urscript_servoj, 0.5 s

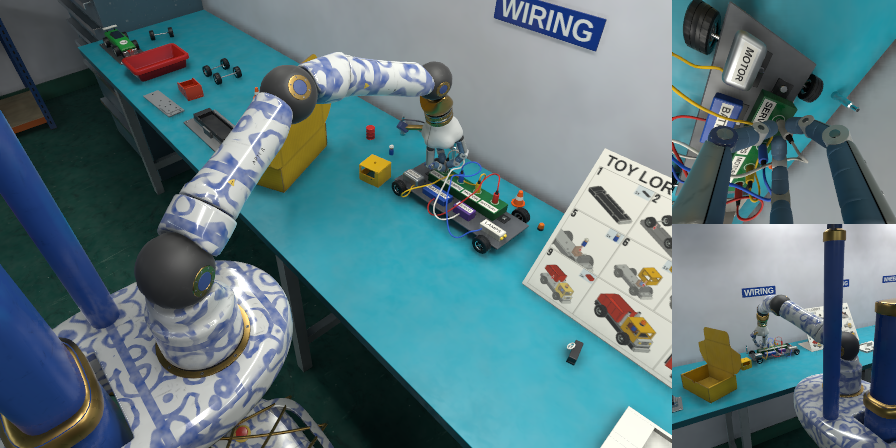R joints -26 63 -42 57 44 55 -13, 745 78 82, 31 1 -95, 95 0 31, 11, tips 0 -17 145, 15 2 145, -10 -1 141. Torso joints 506. Base. Camera -21 -530 790, 42 59 -69, 79 -61 -5
servoj([-0.4474, 1.1033, -0.7406, 0.9948, 0.7636, 0.9561, -0.2220])
rq_move(234)
set_thumb([0.000, -0.017, 0.145])
set_index([0.015, 0.002, 0.145])
set_middle([-0.010, -0.001, 0.141])
set_torso([0.506])
set_base([0.000, 0.000, 0.0000])

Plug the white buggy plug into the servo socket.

servoj([-0.4475, 1.1058, -0.7404, 0.9825, 0.7624, 0.9608, -0.2140])
rq_move(224)
set_thumb([0.000, -0.014, 0.146])
set_index([0.014, 0.008, 0.146])
set_middle([-0.016, 0.010, 0.147])
set_base([0.000, 0.000, -0.0002])
